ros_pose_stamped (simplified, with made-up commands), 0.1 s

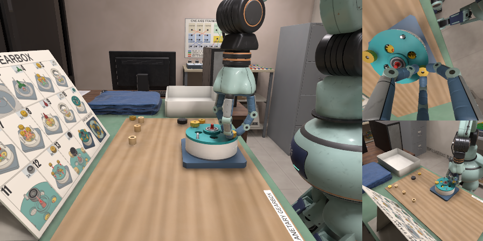R 267 187 92, 0 0 -100, -71 71 0, 18, tips 0 -17 146, 16 8 146, -14 9 145. Base. Camera 286 726 288, 18 -93 -31, -98 -19 1
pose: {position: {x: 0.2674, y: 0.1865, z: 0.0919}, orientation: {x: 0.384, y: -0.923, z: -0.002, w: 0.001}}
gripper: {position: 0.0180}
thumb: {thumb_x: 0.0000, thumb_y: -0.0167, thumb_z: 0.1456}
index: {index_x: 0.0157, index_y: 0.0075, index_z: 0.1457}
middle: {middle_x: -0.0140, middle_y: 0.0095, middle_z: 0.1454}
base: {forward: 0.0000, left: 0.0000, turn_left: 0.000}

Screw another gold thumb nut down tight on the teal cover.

pose: {position: {x: 0.2675, y: 0.1865, z: 0.0931}, orientation: {x: 0.132, y: -0.991, z: -0.002, w: 0.000}}
gripper: {position: 0.0030}
thumb: {thumb_x: 0.0000, thumb_y: 0.0008, thumb_z: 0.1359}
index: {index_x: -0.0079, index_y: -0.0052, index_z: 0.1309}
middle: {middle_x: 0.0078, middle_y: -0.0043, middle_z: 0.1312}
base: {forward: -0.0001, left: 0.0000, turn_left: 0.000}
